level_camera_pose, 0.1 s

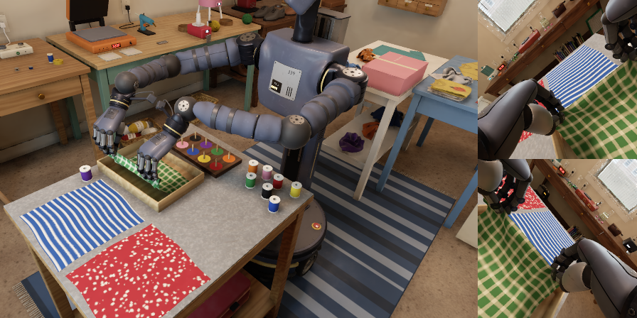R -354 649 892, -5 99 -14, -30 -15 -94, 0, tips 16 47 121, 22 59 125, 4 57 124, -13 54 122, -27 57 109. L -220 647 787, -11 99 -11, 70 15 70, 0, tips 16 -43 122, 21 -56 125, 4 -55 125, -13 -51 122, -28 -53 110. Base. Camera 1525, 4 59 81, 100 -7 0
R411662473495599486470485406000t500500500i500500500m500500500r500500500l500500500 L445662447489599489570515570000t500500500i500500500m500500500r500500500l500500500 B500500500

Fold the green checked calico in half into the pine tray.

R413663475495599486470485406000t501513494i499490496m500498499r500501500l500501500 L446663448489599489570515570000t502484493i499512496m500504498
